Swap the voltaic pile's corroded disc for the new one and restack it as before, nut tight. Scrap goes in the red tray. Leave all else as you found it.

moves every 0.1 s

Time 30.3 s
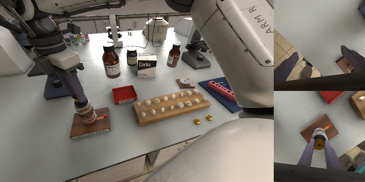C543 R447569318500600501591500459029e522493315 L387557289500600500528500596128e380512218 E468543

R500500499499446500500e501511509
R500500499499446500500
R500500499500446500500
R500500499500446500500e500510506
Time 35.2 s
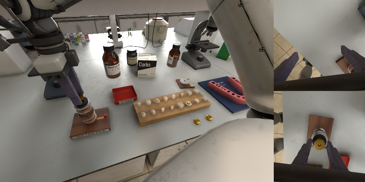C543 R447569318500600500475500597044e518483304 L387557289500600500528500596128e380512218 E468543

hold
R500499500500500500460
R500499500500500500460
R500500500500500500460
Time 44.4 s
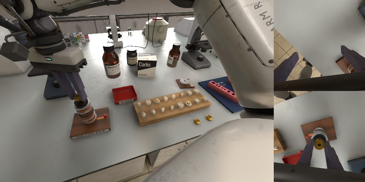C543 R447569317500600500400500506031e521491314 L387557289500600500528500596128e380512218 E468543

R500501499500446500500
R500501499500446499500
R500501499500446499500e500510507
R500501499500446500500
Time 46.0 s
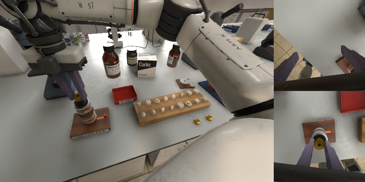C543 R447568317500600500600500509031e522509324 L387557289500600500528500596128e380512218 E468543

R500500499500446500500
R500500499500446499500e498505501
R500500499500446499500
R500500499500446500500
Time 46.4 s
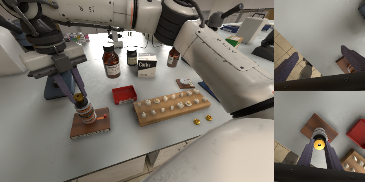C543 R447569317500600500561500579031e521512325 L387557289500600500528500596128e380512218 E468543

R500500499500458500500
R500500499500480500500
R500500499500495500500
hold
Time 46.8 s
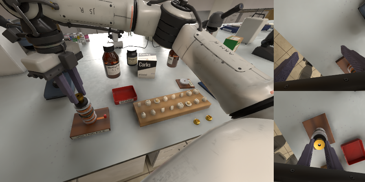C543 R447569317500600500527500596031e521514326 L387557289500600500528500596128e380512218 E468543

hold
R500500499500500500513
hold
hold
hold
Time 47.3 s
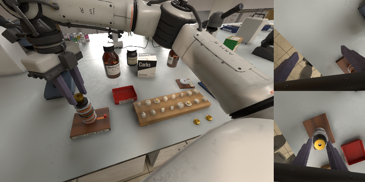C543 R447569317500600500526500596044e521514326 L387557289500600500528500596128e380512218 E468543

R500500501500513500500
R500500501500535500500
R500500500500549500500e501491497
R500500500500553500500
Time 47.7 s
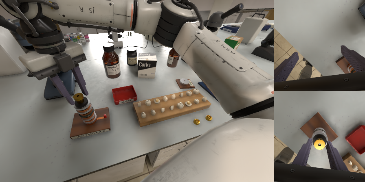C543 R447568317500600500565500576044e521512325 L387557289500600500528500596128e380512218 E468543

R500500500500554500500
R500500500500554500500
R500500500500554500500
R500500500500554500500
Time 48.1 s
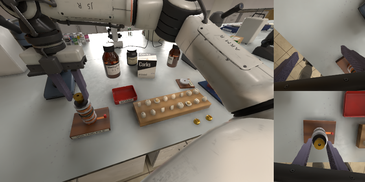C543 R447568317500600500600500503044e521509324 L387557289500600500528500596128e380512218 E468543

R500500500500554500500e502491497
R500500500500554501500
R500500500500554501500
R500500500500554500500e501490495
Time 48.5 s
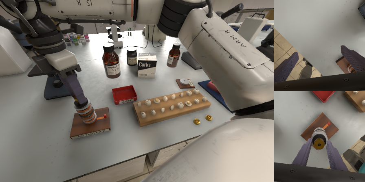C543 R447569317500600501570501429044e522505323 L387557289500600500528500596128e380512218 E468543

R500500500499554500500
R500499500500553500500
R500500500500553500500
R500500499500554500500e501488494
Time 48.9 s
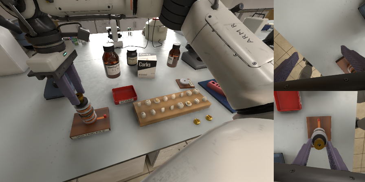C543 R447568317500600500496500400044e522501321 L387557289500600500528500596128e380512218 E468543

R500500500500554500500
R500500500500554500500
R500500500500554500500
R500500500500554500500
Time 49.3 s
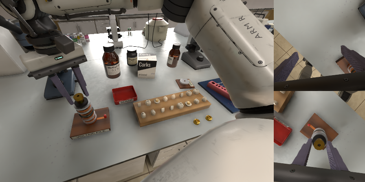C543 R447569317500600500424500435044e522497318 L387557289500600500528500596128e380512218 E468543

R500500500500554500500e499487490
R500500500500554500500
R500499500500553500500
R500500500500553500500
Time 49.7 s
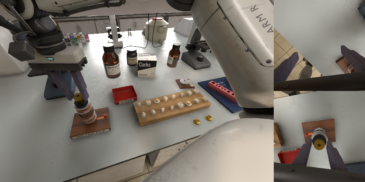C543 R447569317500600500401500511044e521491314 L387557289500600500528500596128e380512218 E468543

R500500500500554500500
R500500500500554500500
R500500500500554500500
R500500500500554499500e495488483
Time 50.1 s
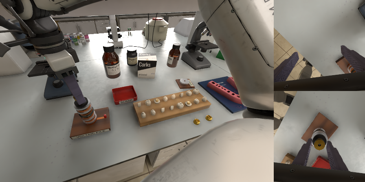C543 R447569317500600500441500581044e520487309 L387557289500600500528500596128e380512218 E468543

R500500500500541499500
R500500500500519500500
R500500500
hold
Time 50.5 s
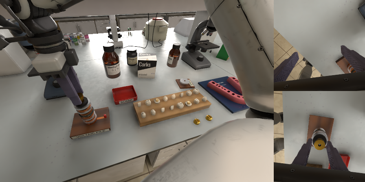C543 R447568317500600500475500597044e519484305 L387557289500600500528500596128e380512218 E468543

R500500500500500500500
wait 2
R500500500500500500460
R500500500500500500460
R500500500500500500460
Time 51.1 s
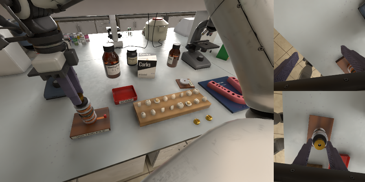C543 R447568317500600500475500597032e519484305 L387557289500600500528500596128e380512218 E468543

R500500500500500500460
R500500499500500500490
R500500499500500500490
R500500499500487500490
R501500499500465500500
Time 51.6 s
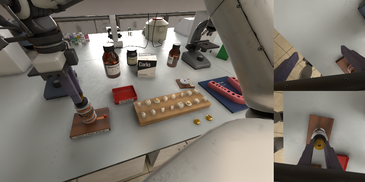C543 R447568317500600500468500595029e519484306 L387557289500600500528500596128e380512218 E468543

R501500499500451500500
R500500499500447500500
R500500499500446500500
R500500499500445500500
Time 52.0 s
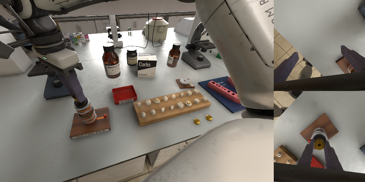C543 R447568317500600500411500546029e521489312 L387557289500600500528500596128e380512218 E468543

R500500499500445500500
R500500499500445500500e501510509
R500500499500446500500
R500500499500446500500
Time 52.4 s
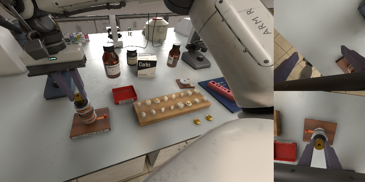C543 R447568317500600500406500465029e522494316 L387557289500600500528500596128e380512218 E468543

R500500499500446500500
R500500499500446500500
R500500499500446500500
R500500499500446500500e500508505
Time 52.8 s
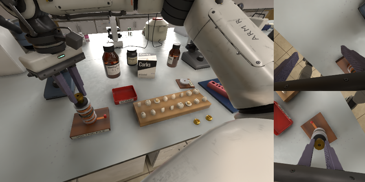C543 R447568317500600500462500408029e522500320 L387557289500600500528500596128e380512218 E468543

R500500499500446500500
R500500499500446500500
R500500499500446500500
R500500499500446500500
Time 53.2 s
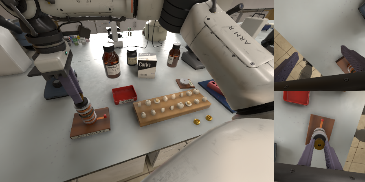C543 R447568317500600500541500409029e522504322 L387557289500600500528500596128e380512218 E468543

R500500499500446500500
R500500499500446500500e499505502
R500500499500446500500
R500500499500445500500
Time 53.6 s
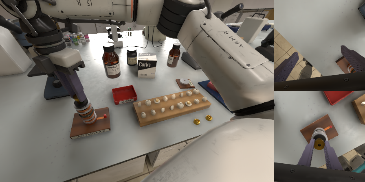C543 R447568317500600500595500468029e522507323 L387557289500600500528500596128e380512218 E468543

R500500499500445500500
R500500499500446500500
R500500499500446500500
R500500499500446500500
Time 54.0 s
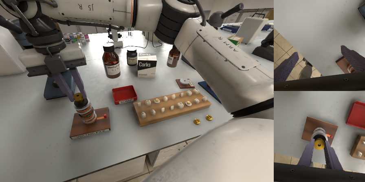C543 R447568317500600500587500549029e521511325 L387557289500600500528500596128e380512218 E468543

R500500499500446500500
R500499499500446500500e499504501
R500500499500459500500
R500500499500480500500
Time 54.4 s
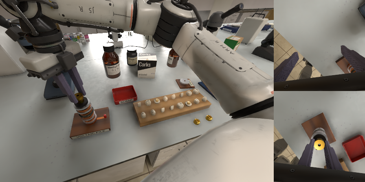C543 R447568317500600500531500595029e521513325 L387557289500600500528500596128e380512218 E468543

hold
hold
R501500499500500500515
hold
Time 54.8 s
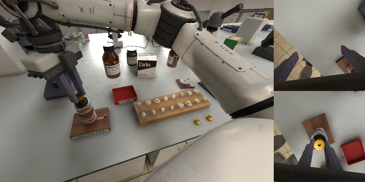C543 R447568317500600500526500597029e521513326 L387557289500600500528500596128e380512218 E468543

hold
R500499500500501500500
R500500501500505500500
R500500500500523500500
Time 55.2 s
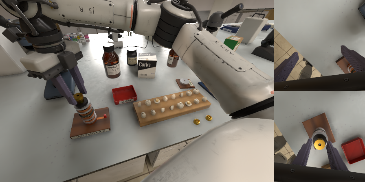C543 R447568317500600500533500594044e521513326 L387557289500600500528500596128e380512218 E468543

R500500500500543500500
R500500500500552500500
R500500500500554500500e501491497
R499500500500554500500
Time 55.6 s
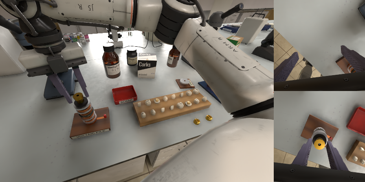C543 R447568317500600500590500543044e521511325 L387557289500600500528500596128e380512218 E468543

R500499500500554500500
R500500500500554500500
R500500500500554500500
R500500500500554500500e502491497
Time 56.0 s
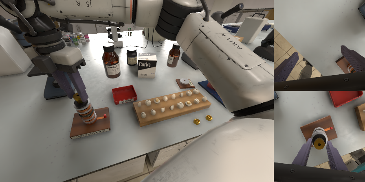C543 R447568317501600500593500463044e521508324 L387557289500600500528500596128e380512218 E468543

R500500500500554501500
R500500500500554501500
R500500500500554500500
R500500500500554500500e500489494
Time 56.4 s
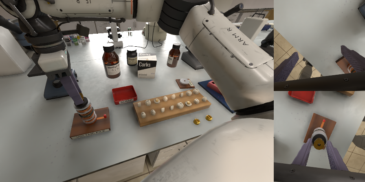C543 R447568317500600500536500407044e522504322 L387557289500600500528500596128e380512218 E468543

R500500500500554500500
R500500500500553500500
R500500500500553500500
R500500500500554500500
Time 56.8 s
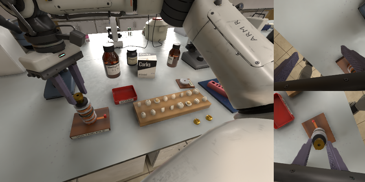C543 R447568317500600500457500410044e522500320 L387557289500600500528500596128e380512218 E468543

R500500500500554500500e500488493
R500499500500554500500
R500500500500554500500
R500500500500554500500
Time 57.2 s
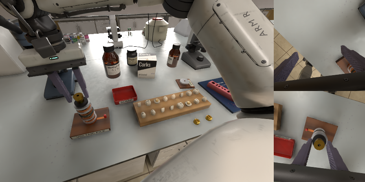C543 R447568317500600500404500471044e522495317 L387557289500600500528500596128e380512218 E468543

R500500500500554500500e499487489
R500500500500554500500
R500500500500553500500
R500500500500553500500
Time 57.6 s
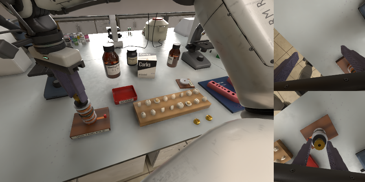C543 R447568317500600500413500550044e521490312 L387557289500600500528500596128e380512218 E468543

R500500500500554500500
R500500500500554500500
R500500500500550499500
R500499500500531500500
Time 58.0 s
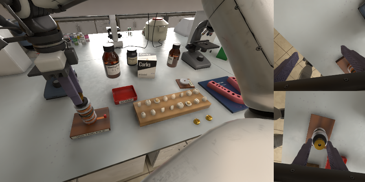C543 R447568317500600500472500596044e520485307 L387557289500600500528500596128e380512218 E468543

R500499500500511500500
hold
hold
R500501500500499500460
R500500500500499500460
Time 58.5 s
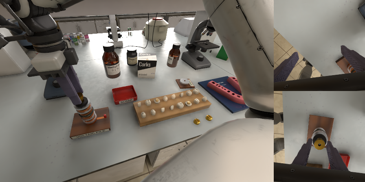C543 R447568317500600500475500597044e520485306 L387557289500600500528500596128e380512218 E468543

R500500500500500500460
hold
R500500500500500500466
R500500499
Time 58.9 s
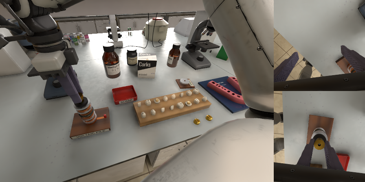C543 R447568317500600500475500597031e520485306 L387557289500600500528500596128e380512218 E468543

R500500499500496500500
R500500499500478500500
R500500499500459500500
R500500499500450500500
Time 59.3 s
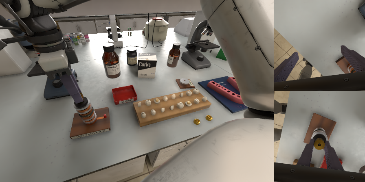C543 R447568317500600500446500584030e520486309 L387557289500600500528500596128e380512218 E468543

R500500499500448500500e502509510
R500500499500448500500
R500500499500449500500
R500500499499449500500
